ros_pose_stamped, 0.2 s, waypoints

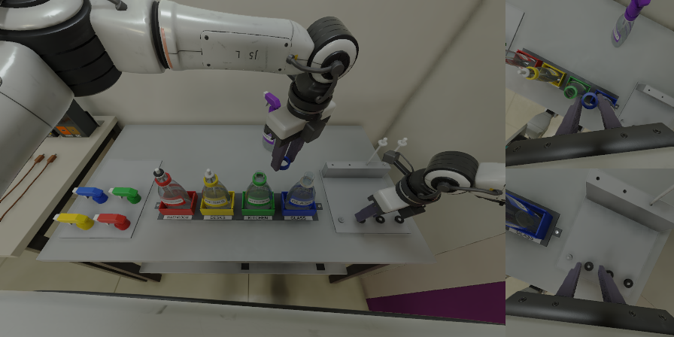R 398 -325 802, 13 4 -99, 32 -95 0, 42. L 450 -54 969, 10 9 -99, 62 -78 -1, 38. Base. Head 3 52. Camera 145 4 1323, 61 4 -79, 6 -100 0
right_pose: {position: {x: 0.3975, y: -0.3251, z: 0.8021}, orientation: {x: -0.985, y: -0.160, z: -0.068, w: 0.010}}
right_gripper: {position: 0.0417}
left_pose: {position: {x: 0.4503, y: -0.0540, z: 0.9695}, orientation: {x: -0.942, y: -0.327, z: -0.063, w: 0.026}}
left_gripper: {position: 0.0381}
base: {forward: 0.0000, left: 0.0000, turn_left: 0.000}
head: {pan: 0.059, tilt: 0.907}

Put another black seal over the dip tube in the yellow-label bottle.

right_pose: {position: {x: 0.3975, y: -0.3245, z: 0.8024}, orientation: {x: -0.985, y: -0.160, z: -0.068, w: 0.010}}
left_pose: {position: {x: 0.4419, y: -0.0999, z: 0.9706}, orientation: {x: -0.943, y: -0.327, z: -0.065, w: 0.023}}
left_gripper: {position: 0.0345}
base: {forward: -0.0002, left: 0.0000, turn_left: 0.000}
head: {pan: 0.057, tilt: 0.907}
